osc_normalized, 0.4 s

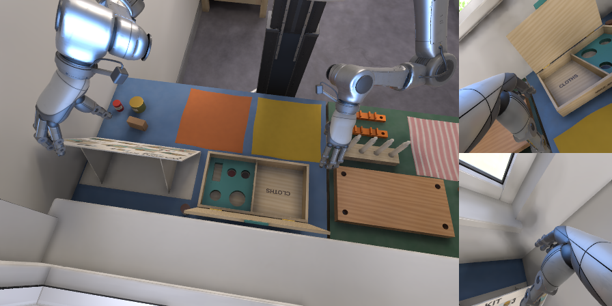R 705 -487 424, 3 -5 -100, 78 -62 6, 104, tips 9 -10 133, 25 112 135, 6 113 135, -11 113 131. L 518 123 153, 0 0 -100, -100 0 0, 104, tips 9 10 133, 25 -112 135, 6 -113 135, -11 -113 131. Base. Camera 935 -135 926, -41 -6 -91, -15 99 1

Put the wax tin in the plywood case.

[-0.014, 0.052, -0.017, 0.065, 0.037, -0.067, -1.00, 0.000, 0.000, 0.000, 0.000, 0.000, 0.000, 0.000, 0.000, 0.000, 0.000, 0.000, 0.000, 0.000, 0.000, 0.000, 0.000, 0.000, 0.000, -1.00, 0.000, 0.000, 0.000, 0.000, 0.000, 0.000, 0.000, 0.000, 0.000, 0.000, 0.000, 0.000, 0.000, 0.000, 0.000]
